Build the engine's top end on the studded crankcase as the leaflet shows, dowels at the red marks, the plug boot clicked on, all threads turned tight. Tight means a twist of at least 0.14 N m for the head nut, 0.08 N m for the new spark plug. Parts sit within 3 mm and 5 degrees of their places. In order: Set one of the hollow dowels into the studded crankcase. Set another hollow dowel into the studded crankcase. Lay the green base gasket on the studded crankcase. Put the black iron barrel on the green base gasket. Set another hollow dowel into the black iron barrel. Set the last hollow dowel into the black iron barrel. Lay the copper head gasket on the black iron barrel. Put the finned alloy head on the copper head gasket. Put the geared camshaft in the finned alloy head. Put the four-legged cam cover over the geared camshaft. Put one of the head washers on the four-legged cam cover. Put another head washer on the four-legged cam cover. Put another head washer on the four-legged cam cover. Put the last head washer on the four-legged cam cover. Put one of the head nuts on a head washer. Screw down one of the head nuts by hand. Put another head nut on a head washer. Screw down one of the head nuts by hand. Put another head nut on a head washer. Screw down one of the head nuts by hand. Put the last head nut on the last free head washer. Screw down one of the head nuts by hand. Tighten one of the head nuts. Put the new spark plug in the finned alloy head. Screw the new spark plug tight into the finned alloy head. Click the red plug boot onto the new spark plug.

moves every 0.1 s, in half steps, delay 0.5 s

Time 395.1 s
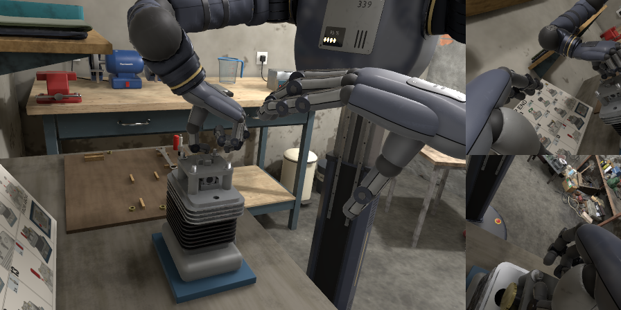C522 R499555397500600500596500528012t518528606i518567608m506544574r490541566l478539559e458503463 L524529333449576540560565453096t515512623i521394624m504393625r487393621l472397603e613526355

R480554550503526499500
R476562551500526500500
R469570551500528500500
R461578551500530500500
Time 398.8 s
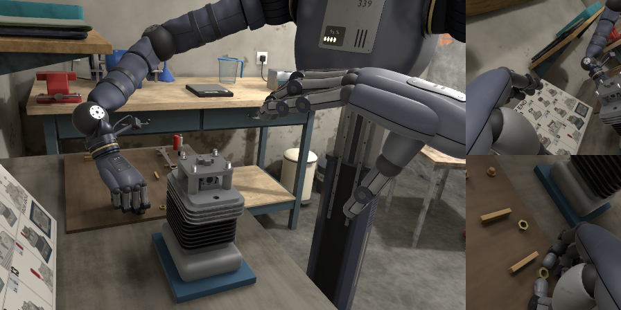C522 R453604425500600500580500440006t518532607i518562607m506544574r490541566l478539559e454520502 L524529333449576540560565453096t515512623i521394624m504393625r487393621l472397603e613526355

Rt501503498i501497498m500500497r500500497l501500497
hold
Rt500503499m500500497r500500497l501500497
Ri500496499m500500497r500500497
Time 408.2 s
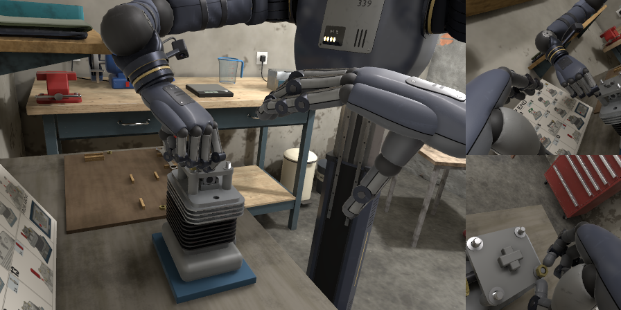C522 R489556378500600500587500451008t518531606i518564608m506544574r490540566l478539559e458503463 L523529334449576540560565453096t515512623i521394624m504393625r487393621l472397603e613525355

R499498502501456503500
R497500501501492503500t500500499i500500499
R497500501499526502500t500503498i500498498m500500498r500500498l501500498
R497502501499558502500t500506496i501495496m500500497r500500497
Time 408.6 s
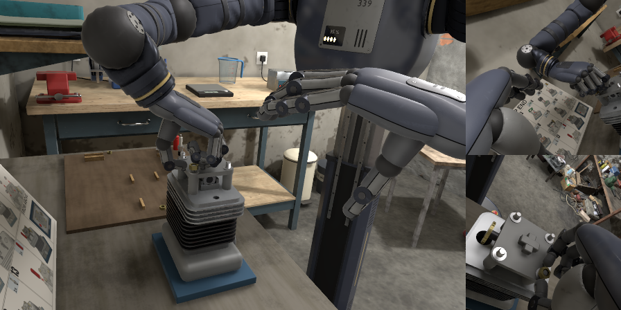C522 R490556378501600499592499539008t518531606i518564608m506544574r490540566l478539559e474502442 L524529333449576540560565453096t515512623i521394624m504393625r487393621l472397603e613525355

R496500501499584502500i501494497m500500497l501500497
R494500500499600502500t501507497i501493497m500500497r500500497e421516586
R493500502500608500500m500500497r500500497l501500498
R493500502500610500500m500500497l500500498e429506601
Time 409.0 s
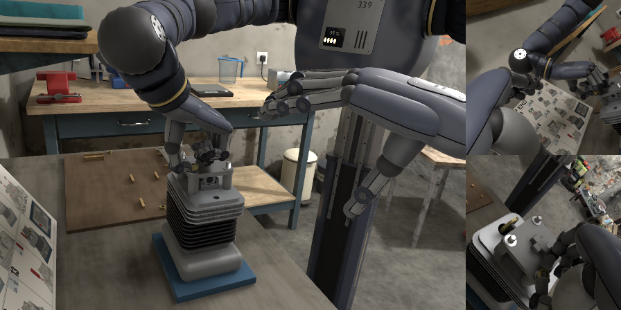C522 R491556379501600501574499567003t518534606i518560608m507544574r490540566l478539559e482499435 L524529333449576540560565453096t515512623i521394624m504393625r487393621l472397603e613526355

R495502503500610500500m500500497r500500497l500500498
R495502503498600499500m500500497l500500498
R495502503498590499500m500500497r500501497l500501498
R495502503498586499500i501492496m500500497l500501498e473472552
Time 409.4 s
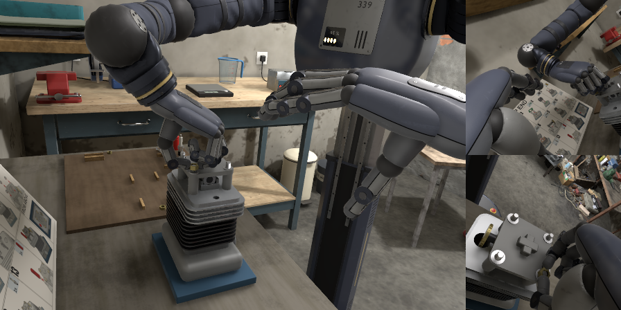C522 R490556378499600500599501516001t518535605i518560607m507544571r490540563l479539556e469503448 L524529333449576540560565453096t515512623i521394624m504393625r487393621l472397603e613526355

R497502503498580499500t500505498r500501498
R497502501500574500500t500504498i501493497m500501499e491494522
R497500501500562500500t500502499i501497499m500500501r500500501
R496500501498544499500t500499500i500501500l500500501
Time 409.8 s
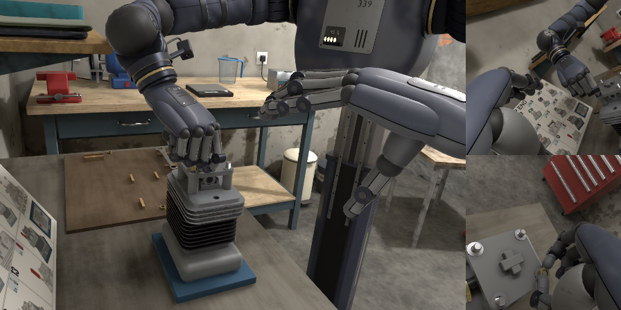C522 R490556379499600501581501441001t518536605i518560607m507544567r490540559l479540554e456503467 L524529334449576540560565453096t515512623i521394624m504393625r487393621l472397603e613526355

R496500501499512502500t500498501i500503500
R500502500500478500500t500497501
R500502500500450500500t500498500
R500500500500434500500m500500502r500500501l500499501
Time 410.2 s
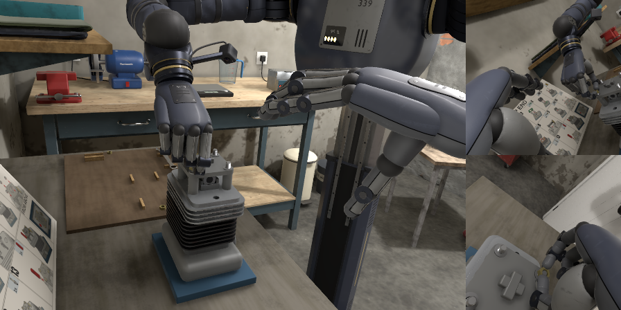C522 R490556379500600500540500408001t518536605i518560607m507544564r490541557l478541552e452499475 L524529333449576540560565453096t515512623i521394624m504393625r487393621l472397603e613525355

R501498498500424500500t500499500m500500504r500500502l500500502
R503500499500418500500e516506463
R503500499500416500500r500500502l501500502
R501498498500408500500
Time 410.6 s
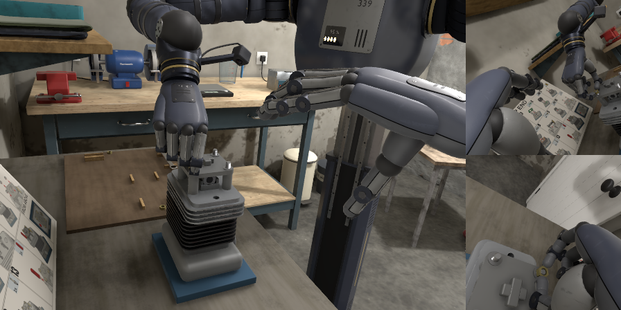C522 R489556379500600500523500403004t518534606i518562607m507544565r490541558l478541553e452499476 L524529334449576540560565453096t515512623i521394624m504393625r487393621l472397603e613526355

R502500501501396498500e550506415
R503500499499390497500
R503500499498390499500
R504500501499396502500
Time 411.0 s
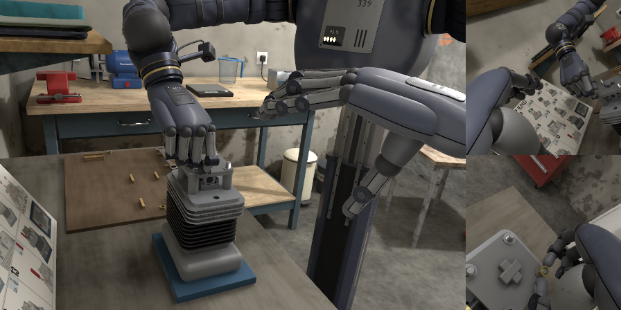C522 R489556379500600501565501424006t518533606i518563607m507544568r490541560l478540554e454501471 L523529334449576540560565453096t515512623i521394624m504393625r487393621l472397603e613526355

R504500501501404503500t499502500i500498500m500500506r500500505l500499504e581474416
R503498503501424503500t499504500i500496500
R499498502501448503500i500496500
R497500501501484503500t500501499i500499499m499500500
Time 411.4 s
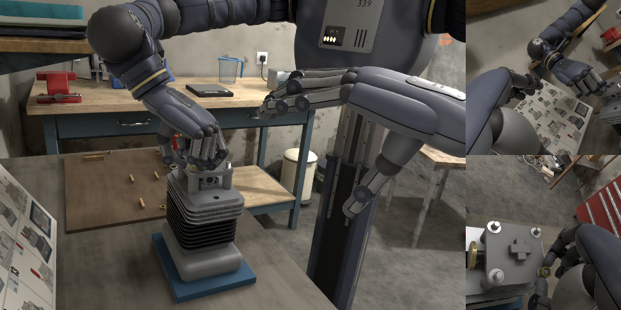C522 R489556379500600500599500486007t518532606i518563607m507544569r490541561l479540556e464502453 L523529334449576540560564453096t515512623i521394624m504393625r487393621l472397603e613525355

R498500499499518502500t500503498i500498498m500500497r500500498l500500498
R497502501499552504500t501506496i501495497r500500497l501500497
R496500501499580502500t501507497m500500497
R494500500500598500500t501507497i501493497m500500497r500500497l501501497e421512580
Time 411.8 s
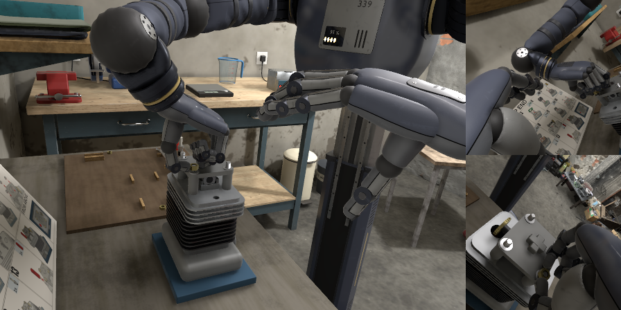C522 R491556379501600500579499561004t518533606i518561607m507543573r490540565l479539559e479499437 L524529333449576540560565453096t515512623i521394624m504393625r487393621l472397603e613526355

R494500500500606500500m500500497r500500497
R493502502500610500500m500500497l500500498
R495502503500610500500m500500497r500500497l500500498
R495500503500602500500m500500497l500500498e450484587
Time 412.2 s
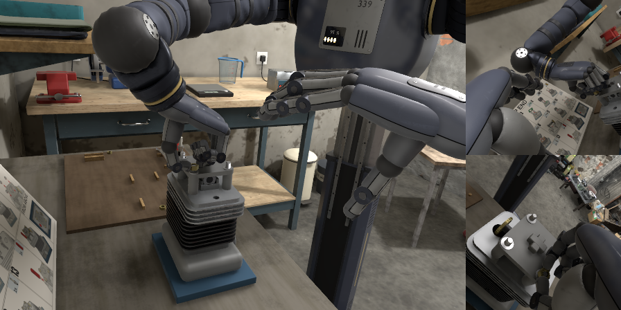C522 R490556379501600500581499559002t517535606i518560607m506544572r490541565l478539558e477500439 L524529333449576540560565453096t515512623i521394624m504393625r487393621l472397603e613526355

R495502503498594499500m500500497r500501497l500501498e461462565
R495502503497586501500
R495502503500578500500m500501498r499501498l500501498
R496502501500572500500e491484522
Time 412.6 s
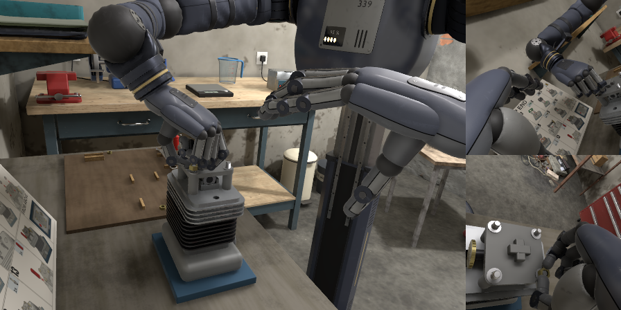C522 R490556378500600501599500490001t518536605i518560607m507544569r490541561l479540555e461503457 L524529334449576540560565453096t515512623i521394624m504393625r487393621l472397603e613526355

R496502501498562499500t500503499i501496499l500501500
R496500501498550499500t500501500i500501500m500499501r501500501l500500501
R496500501499534502500t500499500i500502500
Rt500497500i500503500
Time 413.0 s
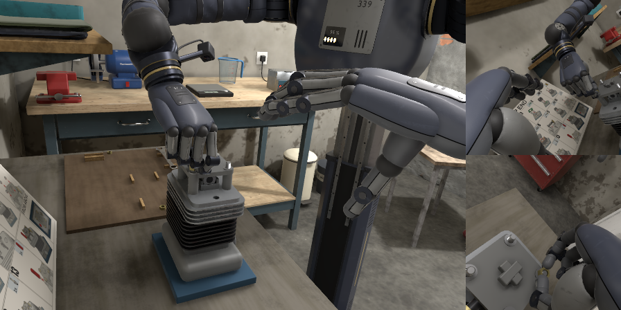C522 R490556379500600501567501425001t518536605i518560607m507544565r491541558l479540553e453497472 L524529334449576540560565453096t515512623i521394624m504393625r487393621l472397603e613526355

Rt500496501
Rt500498500
Rt499498500i499501500m500500504r499499502l501499502
Rt499498500m500500506r500498503l501498503
